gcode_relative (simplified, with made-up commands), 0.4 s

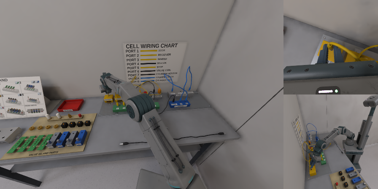R 576 620 103, 41 42 -81, 72 -70 0, 13. Base. Head 14 37. Camera 8 172 579, 77 20 -61, 25 -97 0

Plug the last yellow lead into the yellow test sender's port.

G91 G1 X-1.0 Y-1.1 Z-7.6 A0.0 B0.0 C0.0 S0.0
